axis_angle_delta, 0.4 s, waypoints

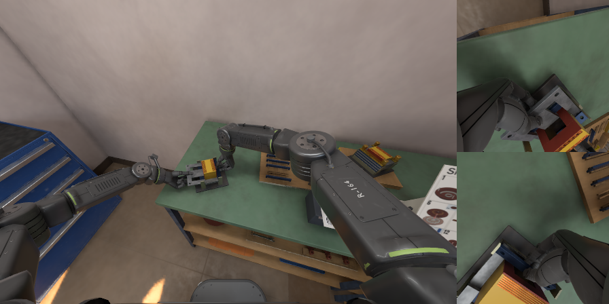R 570 47 907, -18 66 -73, 14 -72 -68, 1, tips 11 32 104, 19 45 105, 4 46 105, -8 36 47, -19 35 42. L 536 168 901, 28 -96 -2, -5 -3 100, 1, tips 12 -33 104, 19 -46 105, 4 -45 105, -8 -36 47, -18 -35 43. Base. Head 0 46. Camera 136 2 1462, 69 0 -72, 0 -100 0

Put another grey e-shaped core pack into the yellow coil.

right position: 0.0 0.0 0.0; rotation: 0.23 -0.47 -0.86 0.1; gripper: 0.0; thumb: 0.2 1.4 -0.5; index: -0.2 -0.9 -0.4; middle: 0.0 -0.7 -0.4; ring: 0.0 0.0 0.0; little: 0.0 0.0 0.0
left position: 0.3 -1.2 0.0; rotation: -0.52 -0.82 -0.23 0.1; gripper: 0.1; thumb: 0.2 -1.7 -0.7; index: -0.2 1.0 -0.4; middle: 0.0 0.9 -0.5; ring: 0.0 0.0 0.0; little: 0.0 0.0 0.0
base: 0.0 0.0 0.0
head: 0.1 0.0
